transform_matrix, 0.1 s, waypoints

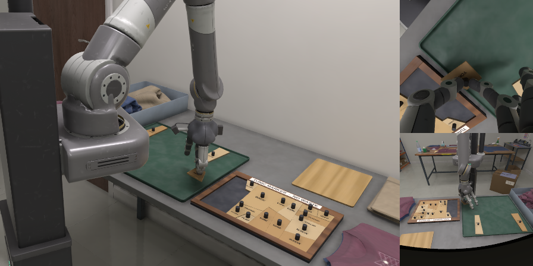R 447 148 74, 1 2 -100, 39 92 2, 7, tips 0 -17 175, 30 104 172, 0 14 177, -30 104 172. Base. Camera -195 -849 713, 49 77 -40, 86 -51 8
matrix: -0.922 0.386 0.008 0.447 0.387 0.922 0.023 0.148 0.001 0.024 -1.000 0.074; gripper: 0.007; thumb: 0.000 -0.017 0.175; index: 0.030 0.104 0.172; middle: 0.000 0.014 0.177; ring: -0.030 0.104 0.172
base: 0.000 0.000 0.000

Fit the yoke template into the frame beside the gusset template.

matrix: -0.924 0.383 0.010 0.493 0.383 0.924 0.018 0.129 -0.003 0.021 -1.000 0.075; gripper: 0.000; thumb: 0.000 -0.007 0.171; index: 0.030 0.100 0.174; middle: 0.000 -0.004 0.170; ring: -0.030 0.101 0.174
base: 0.001 0.000 0.001
